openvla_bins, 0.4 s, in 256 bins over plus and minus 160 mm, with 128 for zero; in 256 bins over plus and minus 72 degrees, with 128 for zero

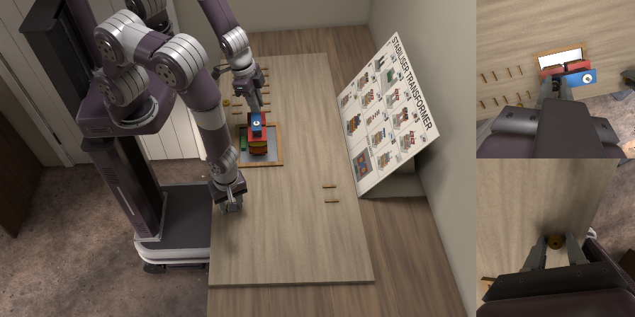R -21 137 1145, 8 62 78, -92 34 -18, 40. L 57 -160 1198, 30 66 68, -39 74 -55, 17. Base. Camera 1007, -9 -62 -78

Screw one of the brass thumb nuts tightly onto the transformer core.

128 128 128 128 128 128 0 128 127 128 128 128 128 108 128 128 128
